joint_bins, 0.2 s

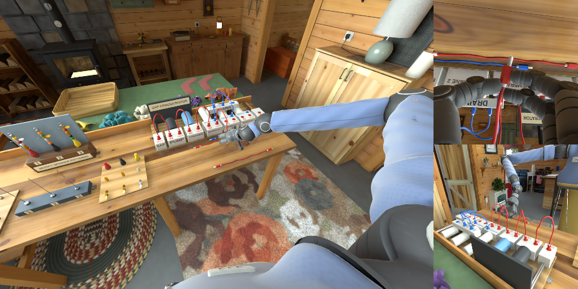R joints 79 60 -107 116 -23 -42 21, 808 -277 84, 72 13 -68, -17 98 1, 6, tips 0 -17 158, 15 15 161, -15 6 160. Torso joints 758. Base. Head -16 46. Camera 117 -14 762, 67 -20 -71, -28 -96 0

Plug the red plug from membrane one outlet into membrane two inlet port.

120 136 129 114 177 158 76 0 128 128 128 128 128 128 128 128 128 128 128 128 128 128 128
